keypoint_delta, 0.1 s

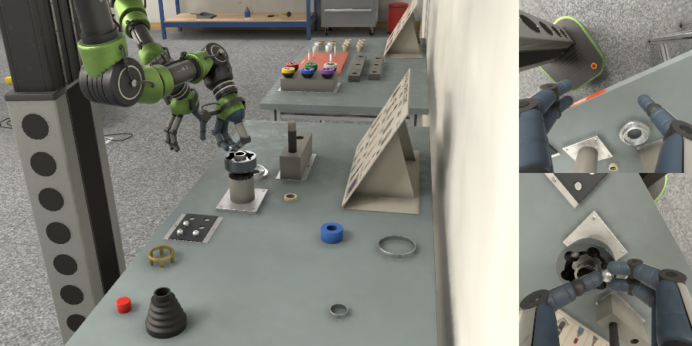R -96 564 1398, 0 100 -1, -65 0 76, 6, tips 0 -12 128, 12 11 131, -12 10 130. L -237 605 1593, 0 100 0, 72 0 70, 87, tips 0 53 145, 12 -51 147, -12 -51 147. Base. Camera 706, -2 41 91, 100 5 0

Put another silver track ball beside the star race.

R500503499497501507504500498t500503498i500496498m500498499 L500500500503500503497500497t500500500i500500500m500499500 B500500500
